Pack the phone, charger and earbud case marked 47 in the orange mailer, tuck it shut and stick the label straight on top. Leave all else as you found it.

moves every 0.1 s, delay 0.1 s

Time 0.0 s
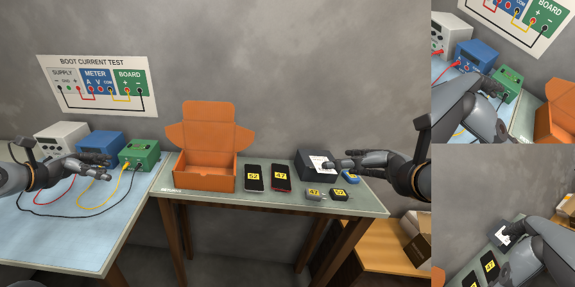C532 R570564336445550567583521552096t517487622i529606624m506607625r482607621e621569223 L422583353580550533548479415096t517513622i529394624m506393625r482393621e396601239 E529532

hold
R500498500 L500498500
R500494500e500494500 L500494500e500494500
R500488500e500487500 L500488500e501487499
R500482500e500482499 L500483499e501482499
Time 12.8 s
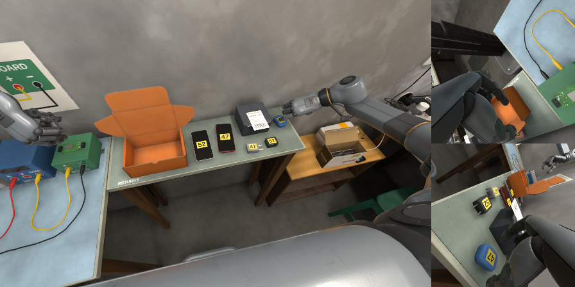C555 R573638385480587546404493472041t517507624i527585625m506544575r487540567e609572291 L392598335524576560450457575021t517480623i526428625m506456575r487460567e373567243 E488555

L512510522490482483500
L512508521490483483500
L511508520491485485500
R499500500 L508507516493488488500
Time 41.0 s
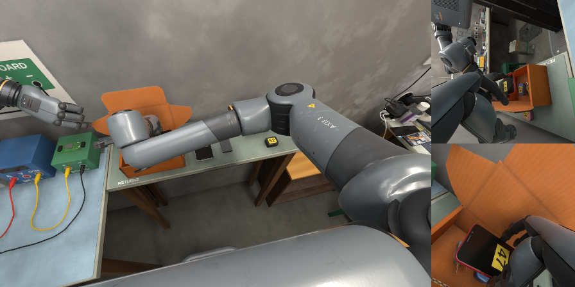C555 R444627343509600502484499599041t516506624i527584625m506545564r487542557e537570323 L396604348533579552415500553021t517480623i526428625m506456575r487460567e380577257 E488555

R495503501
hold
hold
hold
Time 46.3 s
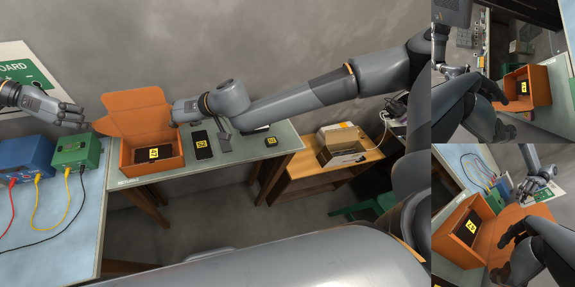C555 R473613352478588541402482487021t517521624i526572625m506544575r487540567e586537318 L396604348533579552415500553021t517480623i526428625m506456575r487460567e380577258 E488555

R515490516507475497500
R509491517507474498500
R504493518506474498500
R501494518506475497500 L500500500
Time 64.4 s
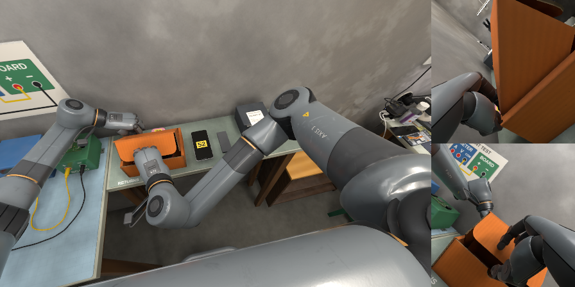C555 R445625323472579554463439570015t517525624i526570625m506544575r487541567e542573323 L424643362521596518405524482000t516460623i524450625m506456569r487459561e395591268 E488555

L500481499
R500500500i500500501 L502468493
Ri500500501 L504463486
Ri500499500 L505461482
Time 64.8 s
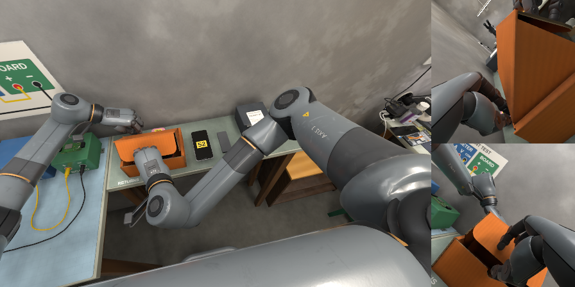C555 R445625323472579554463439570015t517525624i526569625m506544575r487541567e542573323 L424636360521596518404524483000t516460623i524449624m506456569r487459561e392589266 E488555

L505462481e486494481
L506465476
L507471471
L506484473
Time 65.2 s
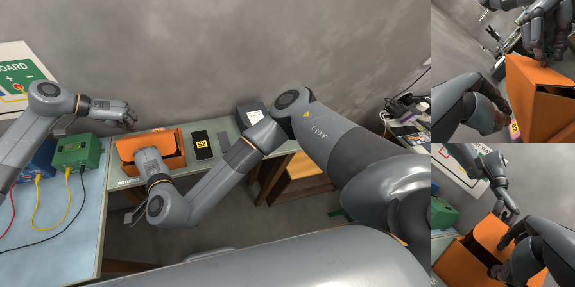C555 R445624323472579554463439570014t517525624i525568625m506544575r487541567e542573323 L427619351520596519404523483000t516460623i524449624m506456569r487459561e385586257 E488555

R500501501499500499500 L504496479500500499500
R500505503498501498500 L502505486500500498500
R499510504497502498500 L501508492500500497500
R499512506497502498500e497502499 L501507496500501497500
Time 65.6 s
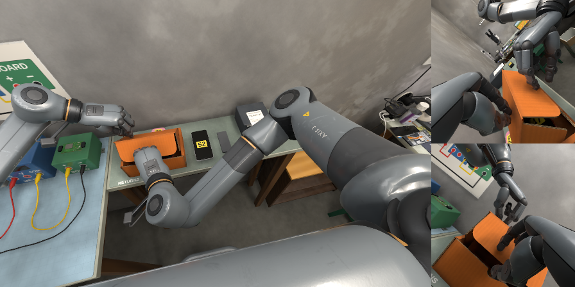C555 R445625323473580553463440571013t517525624i525567625m506544575r487541567e542573323 L429616342521596519405525483000t516460623i524449624m506456569r487459561e381585248 E488555

R499511507497502497500
R499508504497502497500i500503500 L500505498501500498500
R500504500497501498500 L500508496502500497500
R500502497497501498500 L500509495502501497500
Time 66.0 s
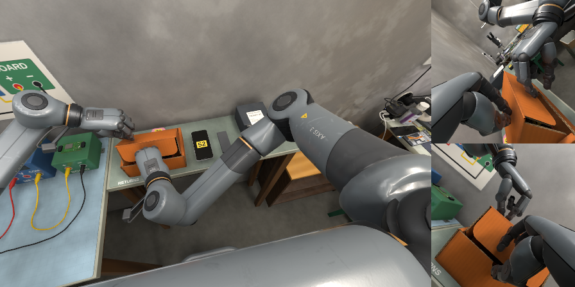C555 R445630325478584550463446575013t517525624i525565624m506544575r487541567e540574322 L429618340525595520406529484000t516460623i524450624m506456569r487459561e382587245 E488555

R500501496497501497500i501505501 L501510495502501497500
R500500497
R499499499499500500500i501506501 L500504499
L500502500500500500500
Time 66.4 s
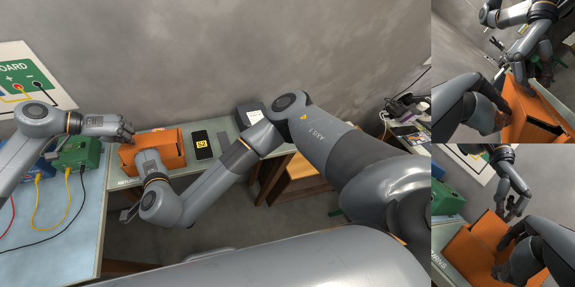C555 R445630323481586547462449577014t517525624i525567624m506544575r487541567e540575322 L430620339529593522407533485000t516460623i524450624m506456569r487459561e382589243 E488555

R500500501i500504501
R501499499 L501502500
R505494487 L507504497500500499500
R512489475i500502501e499501499 L513506494501501498500
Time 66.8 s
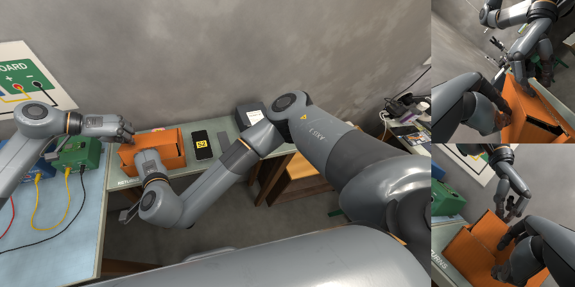C555 R445630323481586547462449577015t517525624i526569625m506544575r487541567e540575322 L430620339529593522407533485000t516460623i524450624m506456569r487459561e382589243 E488555

R527484479i500498500e513494504 L511509493503501496500i500501500
R542481492i500497500e531487507 L506512493504501495500t500498499
R548481501i500497499e542483507 L503515494504501494500t501495498i500504498
R548482504e544479505 L501517496503502494500t503489496i499511495m500500499r500500499
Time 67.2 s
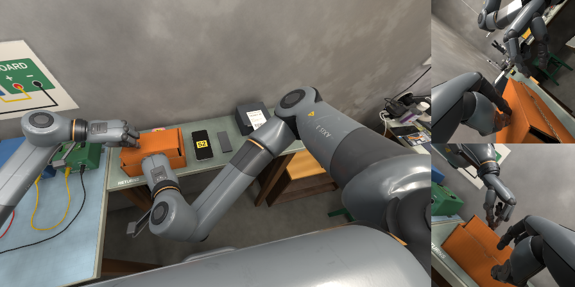C555 R456624316481586547462449577015t517525624i526569626m506544575r487541567e547572324 L434623336534590525409538488000t515460623i524449625m506456569r487459561e384593240 E488555

R540485504 L500518497502502494500t504486495i499514494m500500497r500500498
R529488503 L500516498502501494500i499514494r500500497
R516494502 L500514498501501496500t504487496m500500497
L499511499500500498500m500499498r500499498
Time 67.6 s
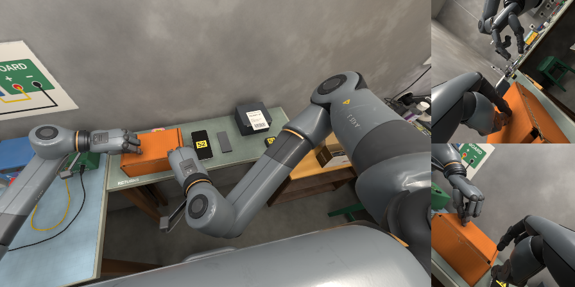C555 R473617317481586547462449577014t517525624i525568625m506544575r487541567e564565324 L434630335543586528412547491000t514457622i524451624m506456567r487459559e388598237 E488555

L499507500500500499500m500499498r500499498
Lt504492497i499510495m500499498r500499498
Lt503501500i500502499m500500497r500499498
Lt503503501i500501500m500501500r500500501
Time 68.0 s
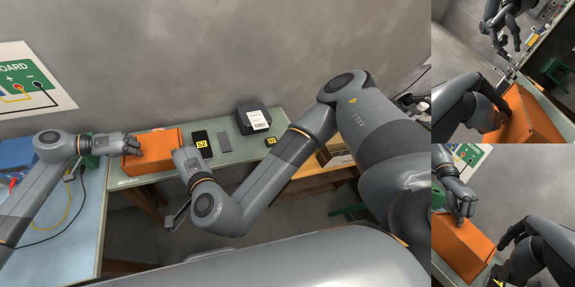C555 R475617317481586547462449577014t517525624i525568625m506544575r487541567e565564325 L433632335545584529413549492000t513454621i524451624m506455564r486457557e389599237 E488555

L501503501t503500500i500505499m500501503r500501503
R500500500 Lt503495498i499511495
Lt504491496i499515493m500500501r500500501
Rt500496500i501506501m500500504 Lt504491496m500499499r500500499
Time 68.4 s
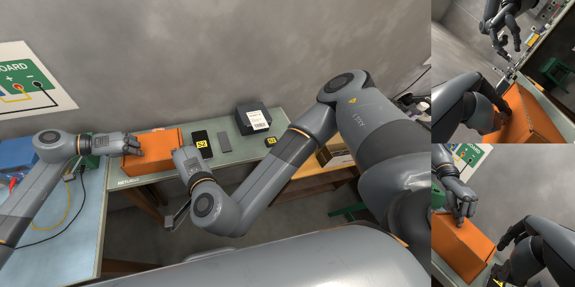C555 R475617317481586547462449577014t517525624i525568625m506544575r487541567e565564325 L434632335545585529413549492000t513455621i524451624m506456566r487458559e389599237 E488555

Rt499485502i502517503m500505523 Lt503492496i499512494r500499498
Rt500472500i503530501m500529543 Li499511495m500499499
Rt500468497i503529497m500552541 Lt503492496m500500499
Rt501477496i502520496m500554524
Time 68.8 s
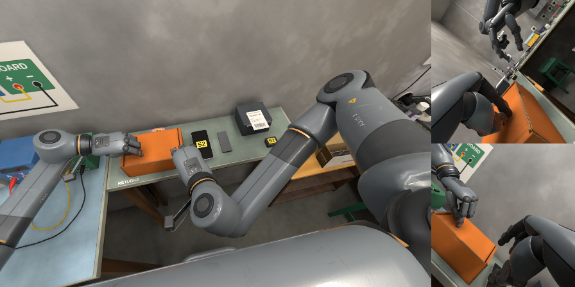C555 R475617317481586547462449577042t516510626i527586628m506550601r487541567e565564324 L434632335545585528413549492000t512455620i524452624m506455564r486457557e389599237 E488555

Rt500488497m500533505 Lt503493496i499510495
Rm500516500 Lt503493497
Lt503493497i499509496
hold
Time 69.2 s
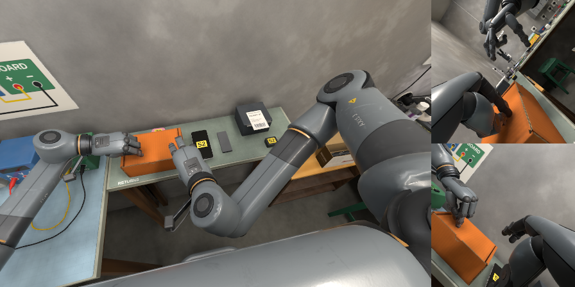C555 R475617317481586547462449577096t517488622i529606623m506604624r487541567e565564324 L434632335545585528413549492000t512455619i524452623m506455564r486457557e389599237 E488555

Lt502501500i500501500m500499497r500499498
Lt501505501i500497501m500500499r500500499
Li500497501m500501502r500501502
R501500501t500507502i499495502m500499500 Lt502499500i500503499m500501505r500502504
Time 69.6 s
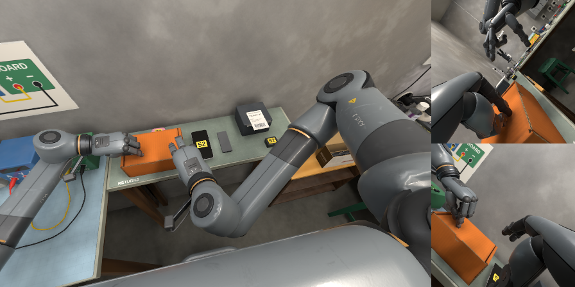C555 R475617317481586547462449577096t517487622i529606623m506607625r487541567e565564324 L434632335545585528413549492000t512456619i524450624m506455562r486457556e389599237 E488555

R511503506502501501500t500514502i499489501m500493500 L498494501t503493499i499511496r500501503
R525507513506502502500t500517502i499485501m500488500e520493496 L495484503499500500500t504490498i499513494m500499500r500500499
R536510519508503503500t500513500i499489500m500488500e532493492 L485480509497500499500t504491498i499510495r500499498
R542511522510503504500t500511500i499490500m500488500e546503482 L472484514495500499500t505490497i499511495m500500498
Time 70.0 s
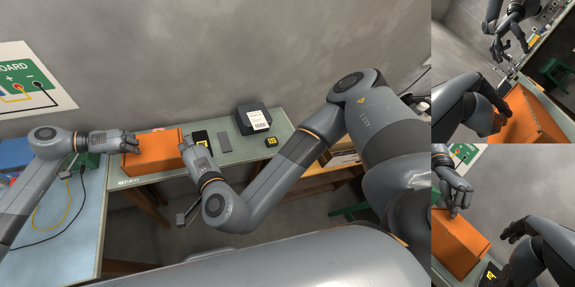C555 R484619322480582554466443574073t517504624i528591625m506596625r487541567e574562322 L430627336546585527413549491000t512455620i523453623m506455565r487458558e387596239 E488555

R544513522510503504500t500512500i499489500m500488500e550508475 L465488518494501499500t505490497i499511495m500500498
R544513523510504504500t500514500i499490500m500488500 L463489519493501499500r500500499
R543513523510503504500t500512500i499489500m500488500 L468491515494500499500
R543513523510503504500t500510500i499488500m500488500e531497477 L474492511496499499500i499512494
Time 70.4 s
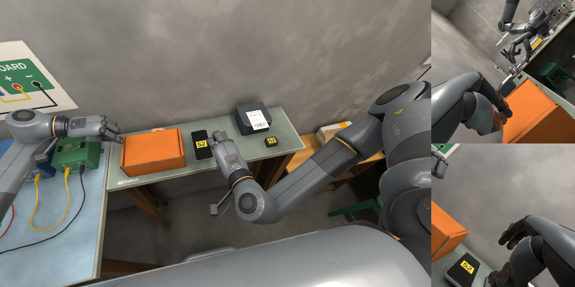C555 R500623331478573565472431567047t517518624i527580625m506582625r487541567e589563315 L417622343547586519414550487000t512454620i523453624m506455564r486457557e386592248 E488555

R542513522510503504500t500502500i499494500m500488500 L486496506497500500500t505496499i500506497m500499498r500499498
R543512522510503504500t500502500i499494500m500495500 L496498502t504502501i500499500m500500499r500499499
R544512523510504504500t500499500i500498500e518501482 Lt503502501m500501502r500501502
R543513523510504504500t500505499i500495499m500498499r500500499 Lt503502501m500501504r500502504
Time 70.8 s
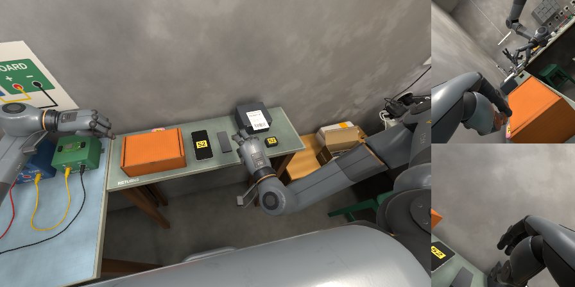C555 R519628342477561576480420557031t517523624i526570625m506571625r487541567e600562306 L411621345548586516415550485000t513456621i524451624m506455562r486457555e385589254 E488555

R542513523510503504500t500501500i500499500m500499500r500499500 Li500501500m500501504r500501504
R542512523510503504500t500506499i500497499m500497499r500500499 Lt502502500m500500503r500501503
R536511519509503504500t499500500i500501500m500498500r500500501 Lm500500502
R528508515507503503500t500499500 Lm500500502
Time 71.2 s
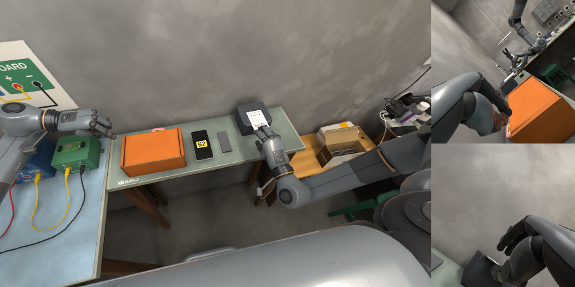C555 R538633352478547586488412545024t517527623i525567624m506569624r487540566e605563300 L411621345547587516414550485000t513457621i524451625m506456567r487459560e385589254 E488555

R516504509t500498500
R506501503501501500500 L500500500
hold
R499500499 Li500499500
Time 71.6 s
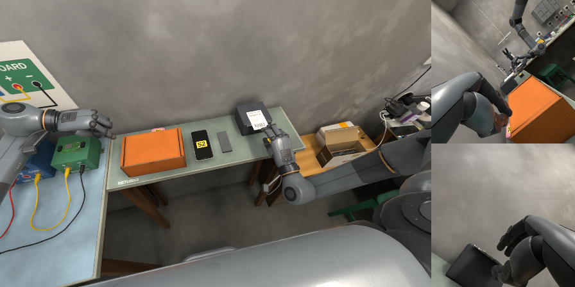C555 R544634356479542588490409541026t517525623i525568625m506568624r487540567e606565299 L412621345547587516414550485000t513457621i524451624m506456569r487459561e385589254 E488555

hold
hold
L500500500t501501500
R500500500
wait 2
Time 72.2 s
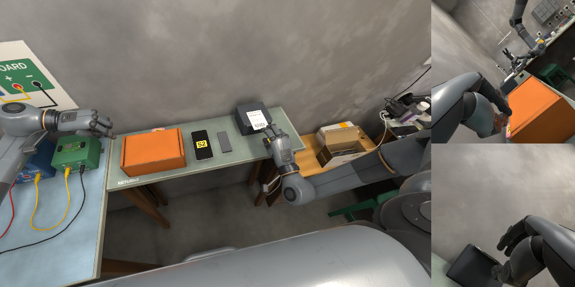C555 R544634356479542588490409541026t517525623i525568625m506568624r487540567e605565299 L412621345547587516414550485000t513457620i524450624m506456569r487459561e386589254 E488555

R498500508
R496500516
R495500518 L499501500
R496500516t500502500i500498500m500498500
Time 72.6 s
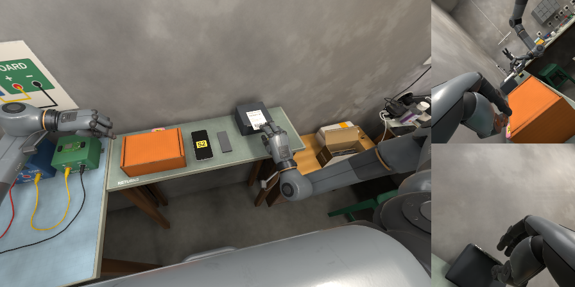C555 R542634360479542588490409541026t517525623i525568625m506568624r487540567e605565300 L411621345547587516414550485000t513458620i524450624m506456569r487459561e385589254 E488555

R496500514t500504500i500495500m500496500 L499500499
R497500512t500504500m500496500 L500499499
R499499507t500504500i500496500m500496500
Rt501500500i500499500m500499500
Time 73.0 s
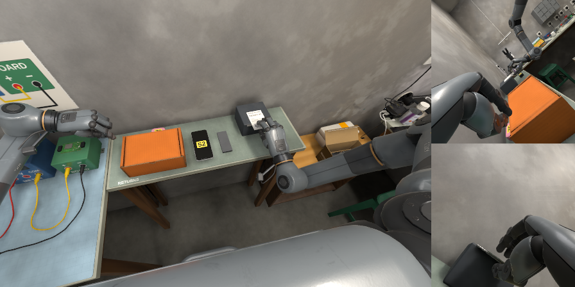C555 R541634366479542588490409541018t517529623i525564625m506564624r487540567e603566302 L411621345547587516414550485000t513458620i524450624m506456569r487459561e385589254 E488555

Rt500504499i500497499m500498499r500500498
Rt500503500i500497500m500497500r500500499 L501500500
Ri500496500m500496500
Rt500502501i500497501m500496501r500500501 L500500500
